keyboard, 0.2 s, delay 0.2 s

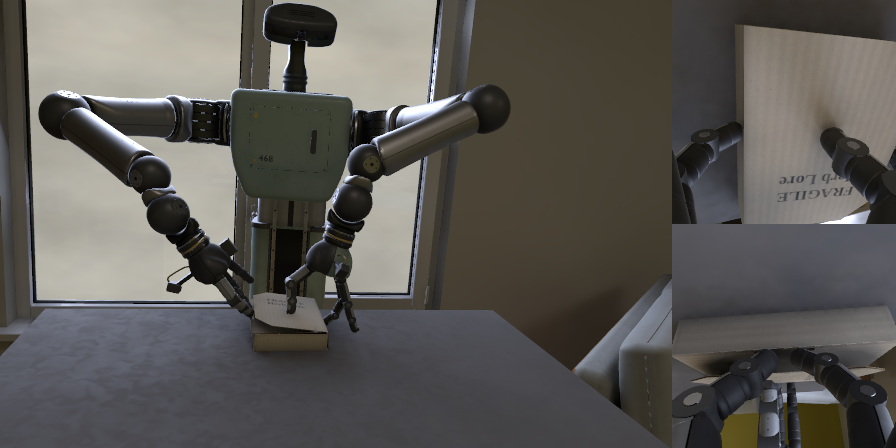R -151 378 1012, 62 77 12, -19 0 98, 8, tips 0 -14 145, 23 102 129, 0 12 147, -23 103 129. L -25 380 1014, -29 95 -7, -94 -30 -19, 57, tips 0 37 145, 23 -93 138, 0 -38 146, -23 -96 135. Base. Camera 1255, 1 19 98, 100 -7 0

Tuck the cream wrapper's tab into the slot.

R> a7 r1 s1 L> a1 s1 x5 index 0 -2 -1 middle 0 -2 0 ring 0 -4 -3
